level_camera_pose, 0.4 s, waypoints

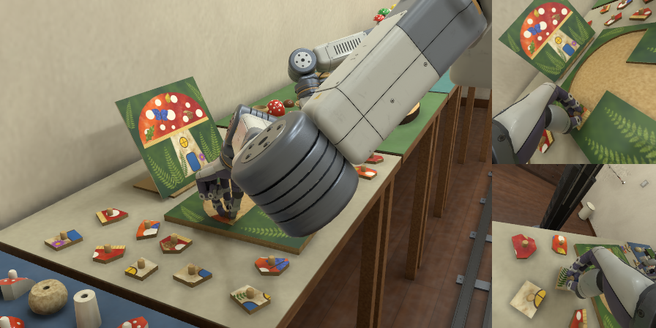R 182 447 1152, 0 100 0, 34 0 -94, 5, tips 15 36 124, 23 55 125, 6 56 126, -10 41 61, -21 40 55. L -45 450 864, 1 100 2, 60 1 -80, 5, tips 15 -36 124, 24 -56 126, 6 -58 125, -10 -42 60, -21 -40 55. Base. Camera 483, -1 38 92, 100 2 0
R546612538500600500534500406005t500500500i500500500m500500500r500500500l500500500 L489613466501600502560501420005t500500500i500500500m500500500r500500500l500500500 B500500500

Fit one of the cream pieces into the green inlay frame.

R543604529500600500496500400000t500503499i500498499m501499499r500499500 L488609466501600502559501419034t500513500i500484499m500486500r500502503l500500502
